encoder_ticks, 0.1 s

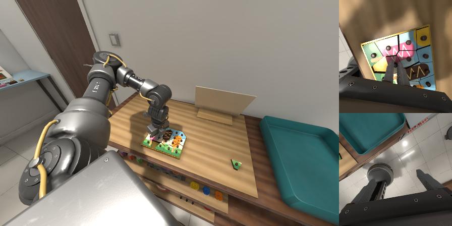R joints -17 138 27 111 -73 43 136, 421 -426 321, 0 0 -100, 0 -100 0, 110. L joints 110 53 -125 133 -75 -6 67, 388 376 45, 2 12 -99, 99 -16 0, 10. Torso joints 660. Base. Head 41 39. Camera 115 56 566, 59 50 -64, 65 -76 0
1857,3616,2361,3309,1216,2533,3601,110,3305,2647,627,3558,1198,1981,2809,10,660,0,0,2048,2511,2497

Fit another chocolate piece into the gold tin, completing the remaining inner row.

1857,3616,2361,3309,1216,2533,3601,110,3305,2647,627,3558,1198,1981,2809,25,660,0,0,2048,2510,2497
